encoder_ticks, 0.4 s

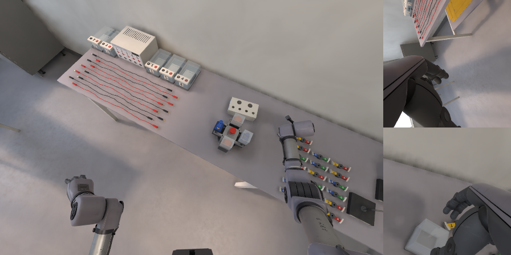R joints 19 25 51 -10 -54 67, 493 -605 93, 0 0 -100, 40 -92 0, 62, tips 15 8 124, 24 85 126, 5 85 125, -11 40 66, -27 38 60. L joints -40 15 137 -35 -85 0, 189 449 262, -34 69 -63, -94 -21 27, 96, tips 15 12 123, 26 -105 124, 5 -106 125, -16 -106 122, -40 -102 103. Torso joints 649. Base. Camera 216 -2 916, 36 -1 -93, -3 -100 0
2261,2336,2634,1929,1435,2808,62,15,8,124,24,85,126,5,85,125,-11,40,66,-27,38,60,1592,2218,3607,1648,1081,2050,96,15,12,123,26,-105,124,5,-106,125,-16,-106,122,-40,-102,103,649,0,0,2048

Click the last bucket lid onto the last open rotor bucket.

2291,2316,2522,1898,1536,2801,62,15,8,124,24,85,126,5,85,125,-11,40,67,-27,38,60,1592,2218,3607,1648,1081,2050,96,15,12,123,26,-105,124,5,-106,125,-16,-106,122,-40,-102,103,649,0,0,2048
